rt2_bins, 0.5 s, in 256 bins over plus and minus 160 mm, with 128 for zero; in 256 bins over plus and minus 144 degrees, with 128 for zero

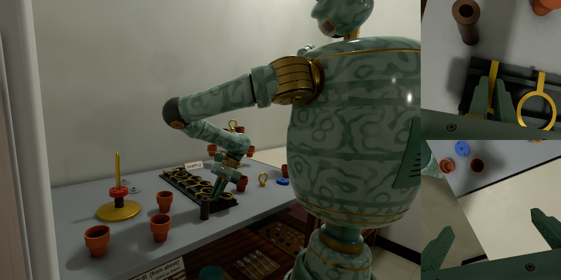R 454 -298 410, 1 0 -100, 100 0 1, 110. L 308 285 40, -4 48 -88, 99 11 1, 9. Base. Camera -361 701 408, 85 -49 -20, -49 -87 4

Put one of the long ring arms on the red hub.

0 128 128 128 128 128 128 0 146 161 161 129 128 133 255 128 128 128
